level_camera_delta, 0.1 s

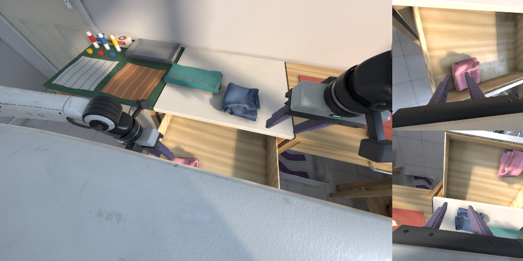R 245 311 192, 7 96 28, -97 0 25, 64. L -122 480 168, 32 95 -4, 92 -32 -24, 46. Base. Head 14 60. Camera 1275, 0 87 50, 100 0 0

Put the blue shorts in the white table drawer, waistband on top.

R500500500 L507476525502500501504 B500500500 E499499
